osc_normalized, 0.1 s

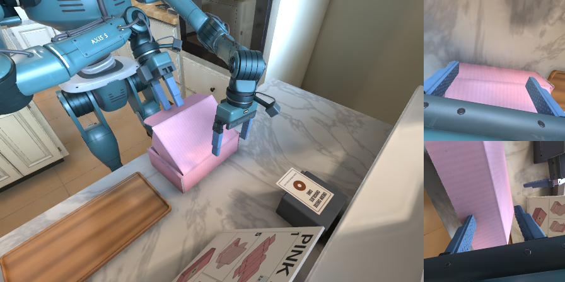R 411 9 190, 56 0 -83, 83 1 56, 64. L 575 71 112, 2 -17 -99, -1 -99 17, 110. Base. Camera 822 -264 511, -50 52 -69, 72 70 1

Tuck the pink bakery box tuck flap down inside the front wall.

[0.000, 0.000, 0.000, 0.000, 0.000, 0.000, -0.16, -0.027, -0.007, -0.067, 0.000, 0.000, 0.000, -1.00, 0.000, 0.000, 0.000]
